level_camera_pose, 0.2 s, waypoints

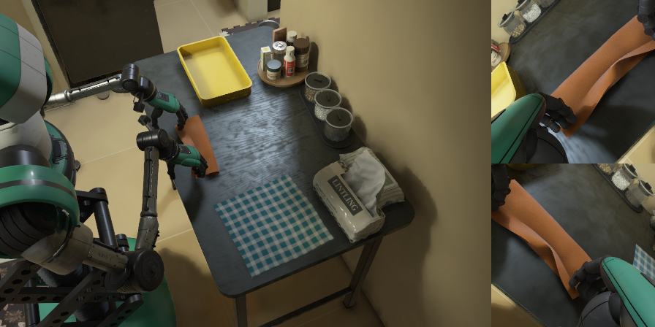R -206 1091 820, -16 99 -6, 85 17 50, 57, tips 15 11 124, 21 83 126, 4 82 125, -13 83 121, -27 85 109. L -275 1102 1014, -13 99 -4, -98 -14 -17, 58, tips 15 -10 124, 21 -83 125, 4 -83 125, -13 -84 122, -28 -86 109. Base. Camera 1127, -2 79 61, 100 2 0
R448773455484599494585517550057t500500500i500500500m500500500r500500500l500500500 L431776504487599496402486483058t500500500i500500500m500500500r500500500l500500500 B500500500

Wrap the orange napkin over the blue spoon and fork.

R452766450492600497586509551056r500501500l500500499 L429775503484598494403483483058i500499500m500500501
